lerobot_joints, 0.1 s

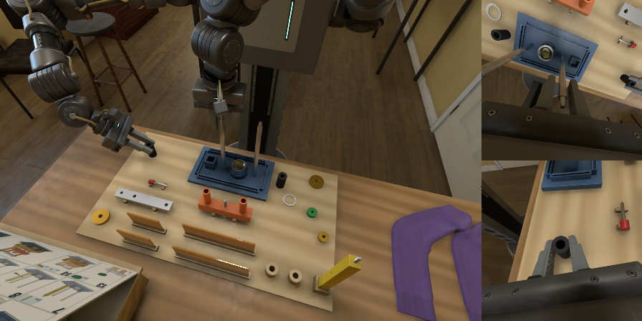R joints 82 62 -107 105 -44 33 -148, 419 -268 851, -19 72 -67, 97 26 0, 23. L joints 133 -9 -124 109 -38 28 -145, 416 -24 1004, 0 0 -100, 12 -99 0, 22. Torso joints 704. Base. Camera 829 128 1442, -59 -14 -80, -26 96 2
{"right_j1.pos": 82.4, "right_j2.pos": 61.5, "right_j3.pos": -107.5, "right_j4.pos": 104.9, "right_j5.pos": -43.6, "right_j6.pos": 32.8, "right_j7.pos": -147.8, "right_grip.pos": 21, "left_j1.pos": 132.7, "left_j2.pos": -9.2, "left_j3.pos": -124.2, "left_j4.pos": 109.0, "left_j5.pos": -38.1, "left_j6.pos": 28.2, "left_j7.pos": -144.7, "left_grip.pos": 20, "t1.pos": 704.0, "forward.pos": 0.0, "left.pos": 0.0, "turn_left.pos": 0.0}

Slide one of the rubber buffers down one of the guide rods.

{"right_j1.pos": 83.4, "right_j2.pos": 62.0, "right_j3.pos": -107.0, "right_j4.pos": 105.8, "right_j5.pos": -44.4, "right_j6.pos": 33.0, "right_j7.pos": -147.0, "right_grip.pos": 19, "left_j1.pos": 132.7, "left_j2.pos": -9.2, "left_j3.pos": -124.1, "left_j4.pos": 109.1, "left_j5.pos": -38.1, "left_j6.pos": 28.2, "left_j7.pos": -144.7, "left_grip.pos": 20, "t1.pos": 704.1, "forward.pos": 0.0, "left.pos": 0.0, "turn_left.pos": 0.0}
